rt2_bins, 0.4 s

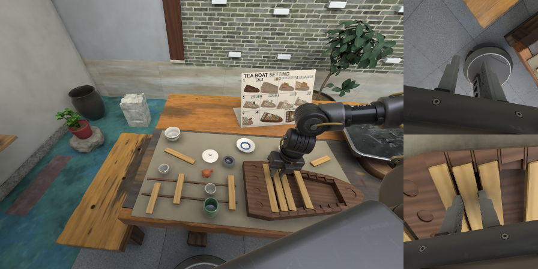R 353 -428 65, 0 0 -100, -41 -91 0, 25. L 400 430 260, 0 0 -100, 24 -97 0, 32. Base. Head -18 46. Camera 127 -26 660, 65 -22 -72, -32 -95 0

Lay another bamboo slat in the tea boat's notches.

0 128 128 127 128 128 129 163 128 128 128 128 128 128 181 128 128 128 128 128
